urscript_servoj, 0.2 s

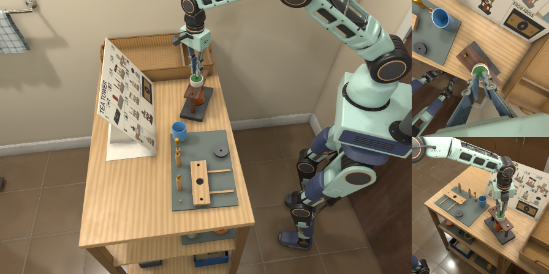R joints -13 51 -27 73 24 61 95, 638 -30 196, 0 0 -100, 93 -38 0, 12. Torso joints 441. Base. Camera 308 851 969, 19 -58 -79, -95 -31 0
servoj([-0.2242, 0.8943, -0.4730, 1.2757, 0.4163, 1.0636, 1.6599])
rq_move(233)
set_torso([0.441])
set_base([0.000, 0.000, 0.0000])

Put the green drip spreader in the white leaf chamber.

servoj([-0.2233, 0.9007, -0.4707, 1.2783, 0.4186, 1.0549, 1.6584])
rq_move(240)
